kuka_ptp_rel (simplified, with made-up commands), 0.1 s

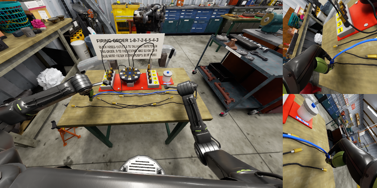R joints 25 13 -17 107 -23 -95 24, 536 -283 86, 7 -37 -93, 91 -37 22, 3, tips 14 34 125, 16 57 126, 7 45 62, -10 43 56, -22 42 51. L joints 57 62 -64 119 38 -99 76, 450 344 101, -12 16 -98, -85 -52 2, 2, tips 14 -34 124, 16 -58 126, 7 -45 63, -10 -43 56, -22 -42 51. Torso joints 455. Base. Head 3 49. Camera 100 6 571, 65 4 -76, 6 -100 0

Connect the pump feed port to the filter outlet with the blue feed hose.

R: PTP_REL {A1 1.94, A2 0.67, A3 0.31, A4 -1.09, A5 2.83, A6 0.10, A7 2.76}
R: GRIP(0.0)
L: PTP_REL {A1 0.53, A2 -0.03, A3 1.85, A4 -1.12, A5 2.27, A6 1.53, A7 1.07}
L: GRIP(0.0)
SET_torso({t1 -1.0})
